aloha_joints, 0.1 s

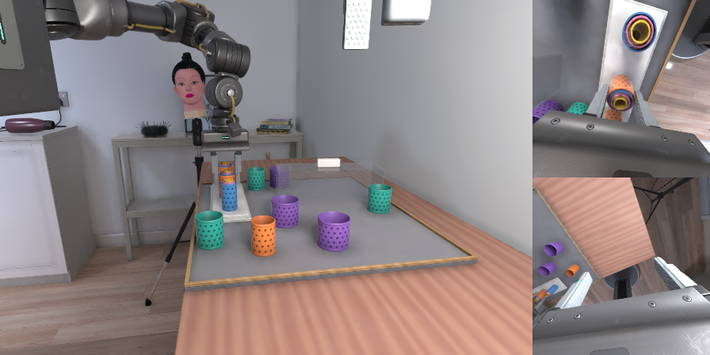R joints 124 11 -118 82 -75 36 158, 574 -137 1134, 0 0 -100, 0 -100 0, 110. L joints 100 64 -125 126 -66 -11 71, 368 408 871, 0 0 -100, -98 -22 0, 42. Torso joints 753. Camera 517 -375 1094, -6 96 -27, 100 6 -1
[1.742, 1.118, -2.179, 2.197, -1.154, -0.199, 1.232, 0.39, 2.162, 0.188, -2.053, 1.429, -1.306, 0.623, 2.753, 1.00, 0.753]

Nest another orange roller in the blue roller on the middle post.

[1.742, 1.118, -2.179, 2.198, -1.154, -0.199, 1.233, 0.53, 2.162, 0.188, -2.053, 1.429, -1.306, 0.623, 2.753, 1.00, 0.753]
